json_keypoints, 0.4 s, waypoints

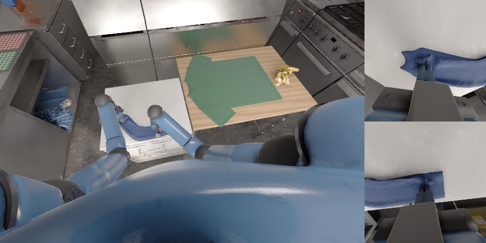R 422 64 868, 0 0 -100, 5 -100 0, 4. L 539 321 867, 0 0 -100, -78 -63 0, 3. Base. Camera 90 -12 1634, 43 -8 -90, -18 -98 0
{"right": {"points": [422.3, 63.9, 988.2, 421.6, 75.4, 868.2, 422.8, 51.7, 868.2]}, "left": {"points": [539.4, 321.8, 987.5, 530.1, 314.2, 867.5, 548.1, 328.8, 867.4]}, "base": [0.0, 0.0, 0.000]}

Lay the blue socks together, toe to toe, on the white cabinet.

{"right": {"points": [423.0, 53.6, 987.9, 421.4, 82.9, 867.7, 424.4, 23.3, 868.0]}, "left": {"points": [548.6, 328.5, 985.7, 524.9, 309.1, 865.8, 571.7, 346.9, 865.5]}, "base": [0.1, 0.0, 0.000]}
